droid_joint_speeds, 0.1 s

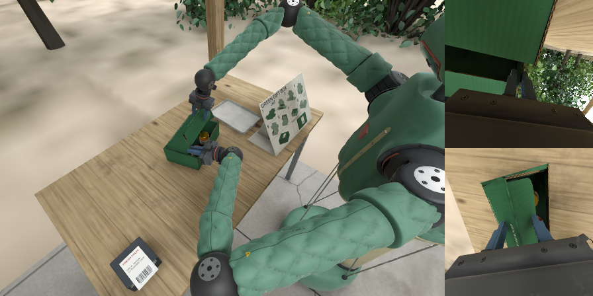R joints 115 26 -121 97 97 -63 -24, 847 -57 198, 22 0 -97, -97 0 -22, 52. L joints 81 43 -105 120 -11 -79 104, 816 117 135, 99 1 -16, -1 100 -1, 10. Torso joints 617. Base. Camera 450 651 843, 24 -62 -74, -94 -35 -1

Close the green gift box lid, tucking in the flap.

[0.00, 0.00, 0.00, 0.00, 0.00, 0.00, 0.00, 0.53, 0.00, 0.00, 0.00, 0.00, 0.00, 0.00, 0.00, 0.73, 0.000, 0.000, 0.000, 0.00]
